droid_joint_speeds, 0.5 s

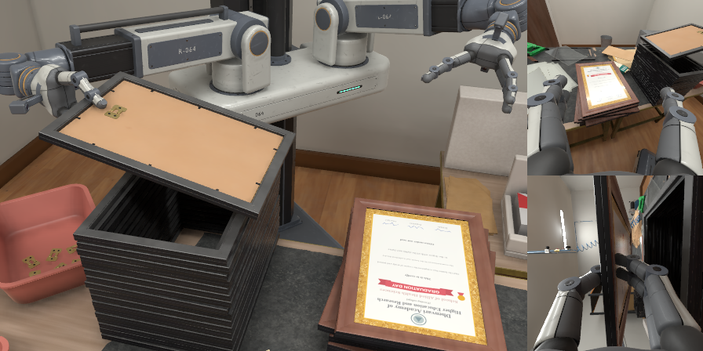R joints 79 95 112 91 -104 95, 371 -588 358, 91 42 -1, -1 -1 -100, 0, tips 0 -9 144, 12 5 145, -12 7 146. L joints 8 103 52 67 -80 23, 599 19 339, 37 -87 -33, -90 -42 9, 126, tips 0 75 145, 12 -74 147, -12 -74 147. Torso joints 567. Camera 1159 -736 730, -72 42 -56, 50 86 -1

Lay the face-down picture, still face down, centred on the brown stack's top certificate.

[-0.10, -0.01, -0.032, 0.00, 0.19, -0.01, 1.00, 0.000, 0.000, 0.000, 0.000, 0.000, 0.000, 0.000, 0.000, 0.000, 0.00, 0.00, 0.000, 0.00, 0.00, 0.00, 0.00, 0.000, 0.000, 0.000, 0.000, 0.000, 0.000, 0.000, 0.000, 0.000, 0.000]
